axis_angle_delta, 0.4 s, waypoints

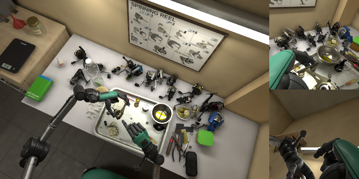R 520 9 200, 49 86 -16, 5 16 99, 46, tips 16 5 124, 15 90 126, 7 43 74, -10 40 66, -22 39 59. L 590 67 174, -35 -64 -69, -90 44 5, 81, tips 16 0 124, 23 -96 125, 6 -97 125, -10 -43 56, -22 -42 51. Base. Camera 399 -78 1039, 34 12 -93, 35 -94 0

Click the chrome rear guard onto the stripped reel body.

right position: 0.2 0.4 -0.1; rotation: -0.90 0.13 0.41 0.6; gripper: 2.5; thumb: -0.1 1.2 0.0; index: 0.0 -1.2 0.0; middle: -0.1 0.0 0.0; ring: 0.0 0.0 0.0; little: 0.0 0.0 0.0
left position: 0.0 0.0 0.0; gripper: 6.6; thumb: 0.2 -3.8 -0.3; index: -0.1 2.2 0.1; middle: 0.0 1.8 -0.1; ring: 0.0 0.0 0.0; little: 0.0 0.0 0.0
